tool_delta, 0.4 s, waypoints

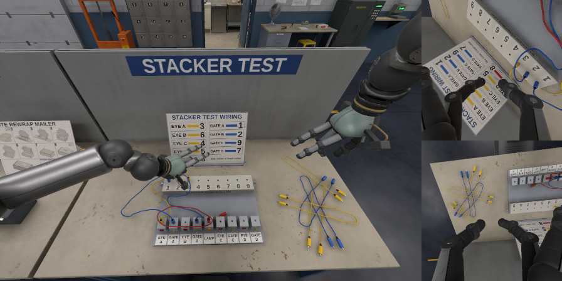R 345 356 307, 0 100 0, -100 0 0, 23, tips 0 -21 145, 23 103 129, 0 19 146, -23 103 129. L -96 552 393, 37 76 53, -71 60 -37, 23, tips 0 21 145, 23 -103 129, 0 -20 147, -23 -103 129. Base. Head 0 45. Camera 792, 0 71 70, 100 0 0

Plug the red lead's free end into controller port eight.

R500500500500500500501t500500499i500500500m500500500r500500500 L470561467495486451501t500501500i500499499m500499500r500500500 B500500500
